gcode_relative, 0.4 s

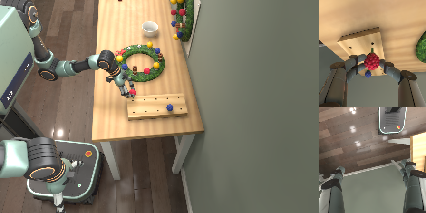R 397 -332 342, 0 0 -100, 0 100 0, 126, tips 0 -75 146, 12 74 147, -12 74 147. L 487 234 111, 48 -5 -87, 9 100 0, 28, tips 0 22 145, 12 -22 146, -12 -23 146. Base. Camera 641 -489 1048, 0 57 -82, 99 8 6

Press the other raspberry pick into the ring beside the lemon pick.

T2 G91 G1 X-0.1 Y8.3 Z38.5 A0.2 B0.1 C1.5 S13.1
